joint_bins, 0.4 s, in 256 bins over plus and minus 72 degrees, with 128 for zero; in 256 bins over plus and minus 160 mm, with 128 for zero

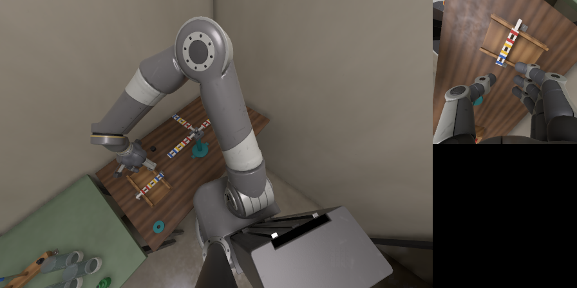R joints -2 35 59 116 -56 59 15, 372 366 209, 2 1 -100, 62 79 2, 36, tips 0 -31 176, 30 29 178, 0 29 178, -30 28 178. Torso joints 756. Base. Camera 2 133 869, 47 -18 -86, -36 -93 0

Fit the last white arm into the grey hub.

102 141 110 126 118 115 184 61 128 128 128 128 128 128 128 128 128 128 128 128 128 128 128 128
